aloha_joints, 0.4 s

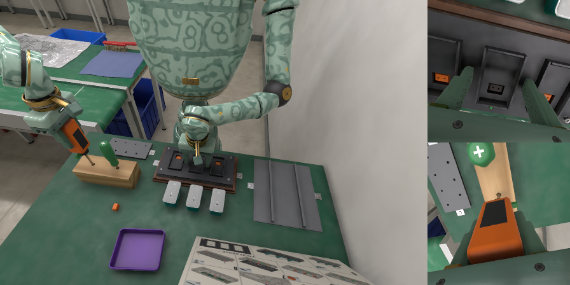R joints 102 62 -125 116 -120 76 -49, 380 -311 204, 1 -1 -100, 99 -11 1, 42. L joints 32 13 -65 93 71 -116 94, 340 35 53, -1 -1 -100, -13 -99 1, 66. Torso joints 450. Base. Camera 736 70 636, -64 3 -76, -2 100 5
[0.552, 0.232, -1.129, 1.630, 1.232, -2.018, 1.648, 0.60, 1.786, 1.074, -2.182, 2.033, -2.100, 1.326, -0.862, 0.38, 0.450, 0.000, 0.000, 0.000]

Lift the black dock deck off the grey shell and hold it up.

[0.553, 0.232, -1.129, 1.629, 1.231, -2.015, 1.646, 0.60, 1.709, 1.049, -2.183, 1.995, -2.129, 1.259, -0.823, 0.29, 0.450, 0.000, 0.000, 0.000]
